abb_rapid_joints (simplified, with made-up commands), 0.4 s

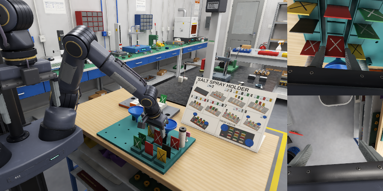R joints -44 19 -3 80 -14 94 42, 376 -30 381, 0 0 -100, 0 100 0, 110. L joints -25 45 -63 100 4 37 66, 448 428 105, 0 35 -94, -100 -1 0, 44. Torso joints 578. Base. Camera 869 -176 601, -60 70 -39, 76 65 0
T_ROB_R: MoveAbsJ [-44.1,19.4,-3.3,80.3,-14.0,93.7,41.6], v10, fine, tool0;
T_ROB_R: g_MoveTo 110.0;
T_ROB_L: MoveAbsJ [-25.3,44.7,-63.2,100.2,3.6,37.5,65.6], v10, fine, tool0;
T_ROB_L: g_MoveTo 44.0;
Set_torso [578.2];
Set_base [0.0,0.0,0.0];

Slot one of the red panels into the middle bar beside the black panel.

T_ROB_L: MoveAbsJ [-28.7,30.8,-71.2,97.6,-2.4,48.6,58.9], v300, fine, tool0;
T_ROB_L: g_MoveTo 34.5;
Set_base [-0.1,0.1,0.0];
